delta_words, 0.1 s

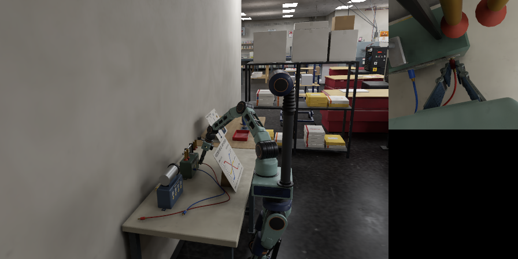R 18 884 2199, -35 93 11, 29 0 96, 15. Base. Camera 1819, -1 27 96, 100 4 0

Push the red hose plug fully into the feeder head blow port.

R right 0 tipright 1 close 15 B500500500
